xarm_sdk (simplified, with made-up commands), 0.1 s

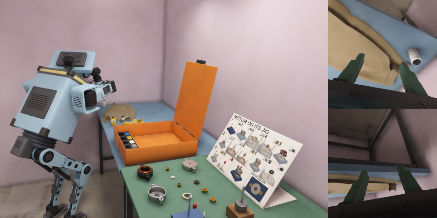R 345 55 42, 68 -4 -73, 6 100 0, 56. L 528 40 165, 22 -13 -97, 51 86 1, 69. Base. Camera -1036 -1395 642, 86 44 -28, 46 -88 5
right.set_servo_cartesian([344.9, 55.5, 42.3, -179.6, 42.9, 176.8])
right.set_gripper_position(433)
left.set_servo_cartesian([528.5, 40.0, 164.9, 179.6, 14.9, 149.3])
left.set_gripper_position(532)
base.move(0.0, 0.0, 0.0)

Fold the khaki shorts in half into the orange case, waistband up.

right.set_servo_cartesian([357.7, 24.6, 53.0, -179.9, 41.0, 174.7])
right.set_gripper_position(409)
left.set_servo_cartesian([529.8, 37.6, 162.3, 179.6, 14.9, 148.8])
base.move(-0.1, -0.1, 0.0)
